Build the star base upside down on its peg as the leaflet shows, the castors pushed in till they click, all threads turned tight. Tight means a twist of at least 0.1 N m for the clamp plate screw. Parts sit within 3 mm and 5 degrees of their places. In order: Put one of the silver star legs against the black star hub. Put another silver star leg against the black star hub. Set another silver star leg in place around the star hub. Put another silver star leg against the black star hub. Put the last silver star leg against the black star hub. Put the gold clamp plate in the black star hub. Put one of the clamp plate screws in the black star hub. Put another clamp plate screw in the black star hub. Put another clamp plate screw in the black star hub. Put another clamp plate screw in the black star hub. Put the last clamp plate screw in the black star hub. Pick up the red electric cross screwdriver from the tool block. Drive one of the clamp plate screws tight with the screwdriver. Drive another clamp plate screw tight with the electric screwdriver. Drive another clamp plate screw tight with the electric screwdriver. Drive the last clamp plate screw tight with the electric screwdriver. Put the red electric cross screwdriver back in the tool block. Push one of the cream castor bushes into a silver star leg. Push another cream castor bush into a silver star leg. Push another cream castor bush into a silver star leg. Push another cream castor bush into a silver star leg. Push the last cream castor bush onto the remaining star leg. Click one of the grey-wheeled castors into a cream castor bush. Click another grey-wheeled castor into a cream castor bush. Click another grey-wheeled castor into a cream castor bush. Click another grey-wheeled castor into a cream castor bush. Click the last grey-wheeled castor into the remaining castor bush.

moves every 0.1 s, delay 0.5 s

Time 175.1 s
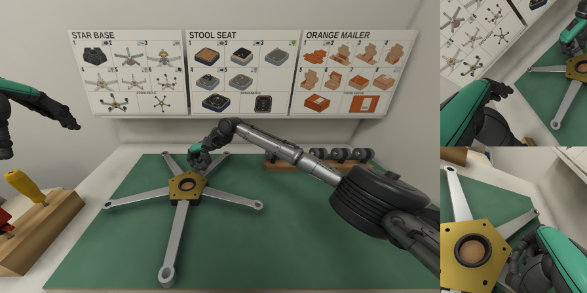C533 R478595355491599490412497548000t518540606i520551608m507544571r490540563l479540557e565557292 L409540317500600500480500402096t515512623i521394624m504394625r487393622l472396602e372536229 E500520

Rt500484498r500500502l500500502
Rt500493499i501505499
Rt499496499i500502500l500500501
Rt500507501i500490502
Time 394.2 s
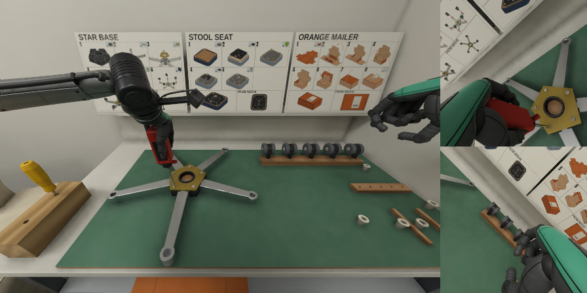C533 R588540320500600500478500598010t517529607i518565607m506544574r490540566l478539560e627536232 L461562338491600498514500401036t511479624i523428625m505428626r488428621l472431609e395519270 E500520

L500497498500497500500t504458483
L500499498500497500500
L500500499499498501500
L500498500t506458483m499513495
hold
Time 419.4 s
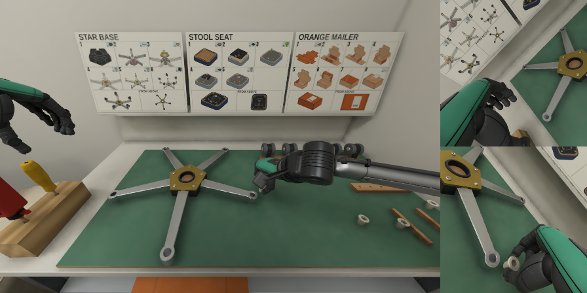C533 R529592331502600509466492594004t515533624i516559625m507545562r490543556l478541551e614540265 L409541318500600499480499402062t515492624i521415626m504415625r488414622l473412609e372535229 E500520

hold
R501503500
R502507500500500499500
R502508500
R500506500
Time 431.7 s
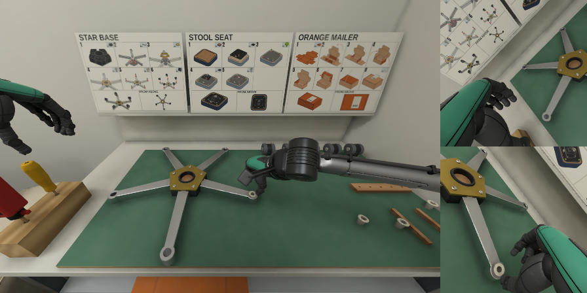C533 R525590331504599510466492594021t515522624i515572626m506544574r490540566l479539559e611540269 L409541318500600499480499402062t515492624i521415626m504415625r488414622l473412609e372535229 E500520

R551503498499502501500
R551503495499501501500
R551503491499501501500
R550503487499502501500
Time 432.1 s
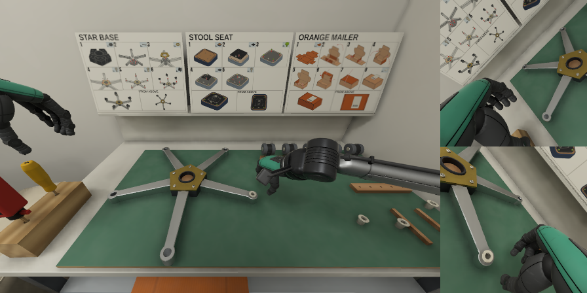C533 R536591332503599510466492594021t515522624i515572626m506544574r490540566l479539559e617540260 L409541318500600499480499402062t515492624i521415626m504415625r488414622l473412609e372535229 E500520

R548503484499502501500
R547503481499502501500
R546504478498502501500
R545503475e499502458
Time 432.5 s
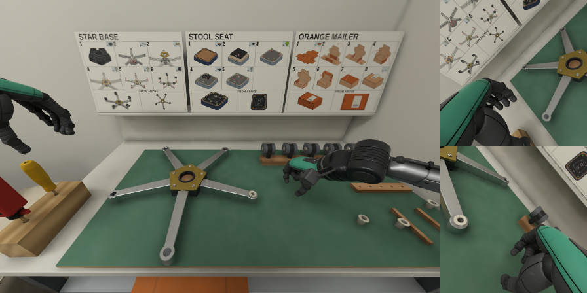C533 R558592332502600508469493595021t515522624i515572626m506544574r490540566l479539559e625541243 L409541318500600499480499402062t515492624i521415626m504415625r488414622l473412609e372535229 E500520

R543502474499501501500e496505459
R536502477499501501500
R528502481499501501500
R515501489
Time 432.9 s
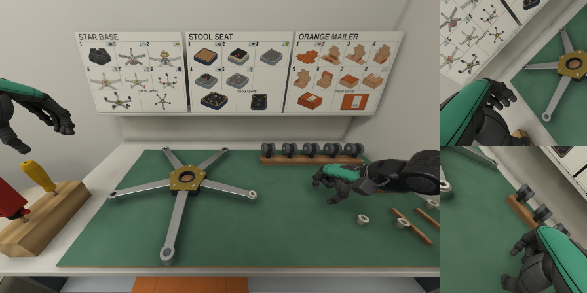C533 R580593325500600507471493596021t515522624i515572626m506544574r490540566l479539559e628542224 L409541318500600499480499402062t515492624i521415626m504415625r488414622l473412609e372535229 E500520

R505501496
hold
hold
R498508501
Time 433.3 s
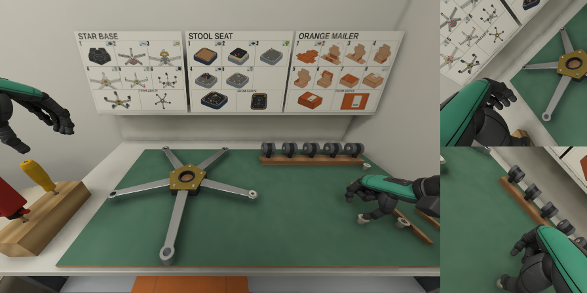C533 R598594315499600506473494596021t515522624i515572626m506544574r490540566l479539559e627543207 L409540318500600499480499402062t515492624i521415626m504415625r488414622l473412609e372535229 E500520

R497516502
R498518502
R500515501
R501508500
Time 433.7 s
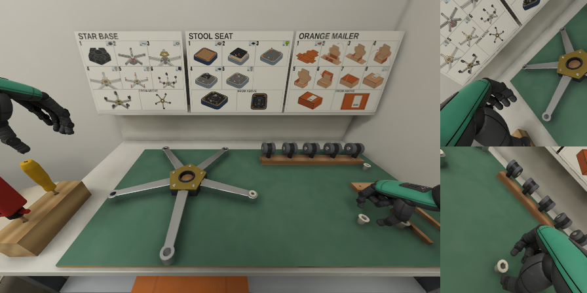C533 R602595312498600506474494596021t515522624i515572626m506544574r490540566l479539559e626543203 L409540318500600499480499402062t515492624i521415626m504415625r488414622l473412609e372535229 E500520

R500503499
hold
hold
R500499500t500503500i500496500
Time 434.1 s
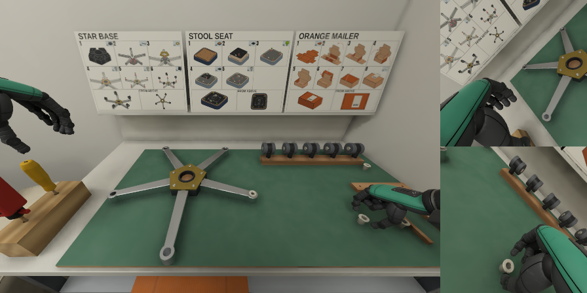C533 R601600312498600505474494596021t515522624i515572626m506544574r490540566l479539559e626542205 L409540318500600499480499402062t515492624i521415626m504415625r488414622l473412609e372535229 E500520

Rt500505500i500494500
Rt500505500i500494500
Rt500505500i500494500
Rt500504500i500494500
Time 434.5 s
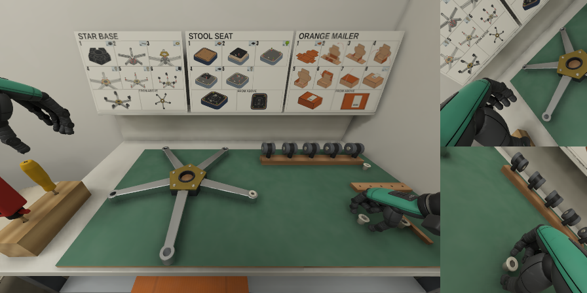C533 R601602312498600505474494596021t515522624i515572626m506544574r490540566l479539559e627542205 L409540318500600499480499402062t515492624i521415626m504415625r488414622l473412609e372535229 E500520

Rt500504500i500494500
Rt500504500i501493500
Rt500505500i501493500
Rt500502499i500496499
Rt501507498i501493497m500500499r500500499l500500499
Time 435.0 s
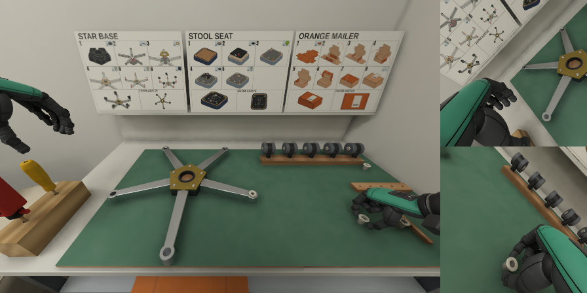C533 R601602312498600505474494596012t515527624i516565626m506544574r490540566l479539559e627542205 L409540318500600499480499402062t515492624i521415626m504415625r488414622l473412609e372535229 E500520

Rt501511496i501489495m500500497r500500497l501500497
Rt501513496
R500499500i501490497m500500497r500500497
R500494500i502490497m500500497r500500497l501500498
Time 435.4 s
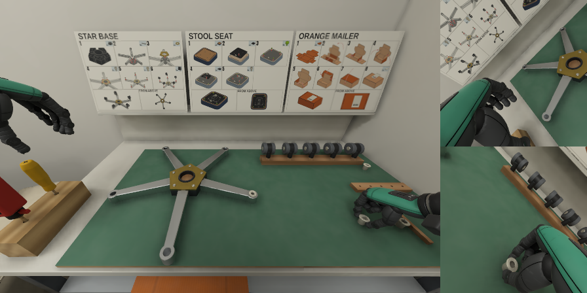C533 R601602312498600505474494596007t515530625i516560627m506544574r490540566l479539559e627542205 L409540318500600499480499402062t515492624i521415626m504415625r488414622l473412609e372535229 E500520

R500487500m500500497l501500498
R500482500m500500497r500500497l500500498
R500480500m500500497r500500497l500500498
R500487500
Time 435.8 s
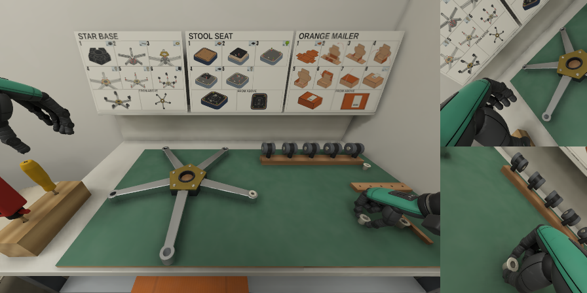C533 R601602312498600505474494596004t515531624i516558625m506544572r490540564l479539557e627542205 L409540318500600499480499402062t515492624i521415626m504415625r488414622l473412609e372535229 E500520

Rt502511497i501489496m500500497r500501497l500501498
R500499500
Rm500500497l500501498
R498498500
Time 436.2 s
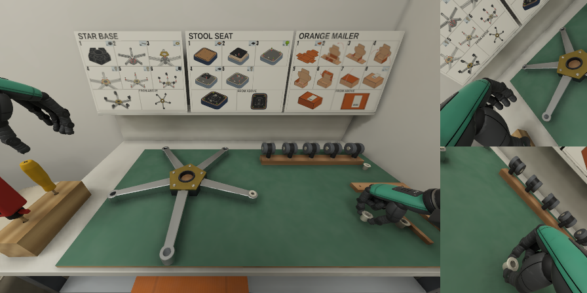C533 R601598312498600506474494596004t515532624i516558625m506544569r490540561l479539555e626542205 L409540318500600499480499402062t515492624i521415626m504415625r488414622l473412609e372535229 E500520

R489492504500498500500m500501498r499501499l500501499
R477486509500496500500
R464489514500494500500
R454495518500493499500r500502499l500501500
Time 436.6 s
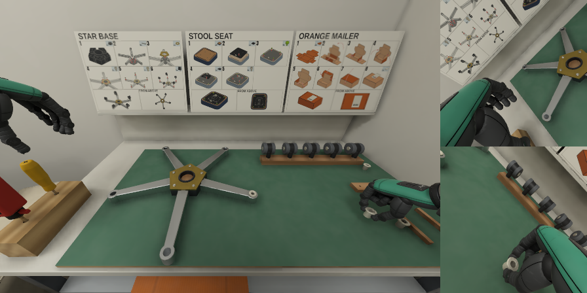C533 R601594312498600505474494596004t515532624i516558625m506544565r490540558l479540552e626542204 L409540318500600499480499402062t515492624i521415626m504415625r488414622l473412609e372535229 E500520

R450499519501492499500
R450499519501491500500
R450499518501491500500
R450500518501492500500
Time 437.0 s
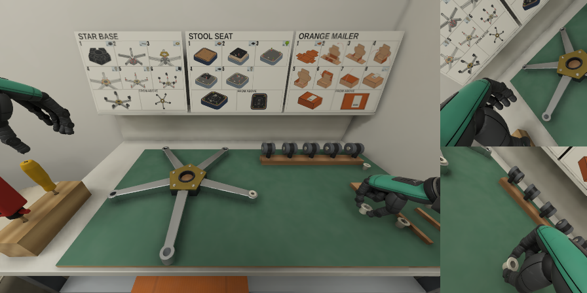C533 R596591314498600505471494596005t515532624i516558625m506545563r490541556l478541551e627542207 L409540318500600499480499402062t515492624i521415626m504415625r488414622l473412609e372535229 E500520

R449500515501492500500e493497544
R448500512501491500500e490496542
R448498507501491500500e487495541
R447500502500491500500
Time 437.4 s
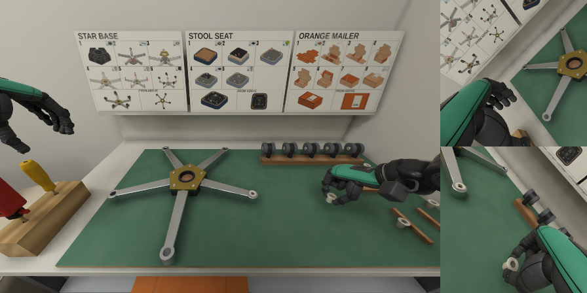C533 R575590322498600506460494591005t515532624i516558625m506545563r490543556l478542551e628541224 L409540318500600499480499402062t515492624i521415626m504415625r488414622l473412609e372535229 E500520

R447499497501491500500
R447499493501491500500
R448500487501491500500
R450500483501492501500
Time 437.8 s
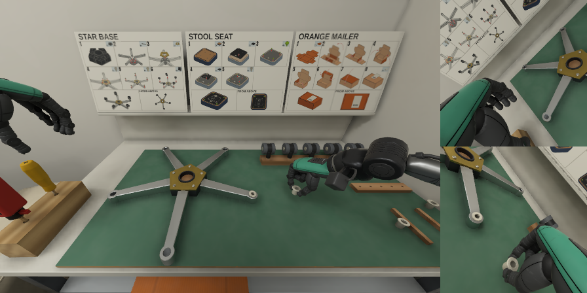C533 R553590329498600506448494585005t515532624i516558625m506545563r490543556l478542551e625541243 L409541318500600499480499402062t515492624i521415626m504415625r488414622l473412609e372535229 E500520

R451499479501492501500e480498526
R452499476501492500500e478496526
R454499473501492500500e476497525
R456500471500492500500
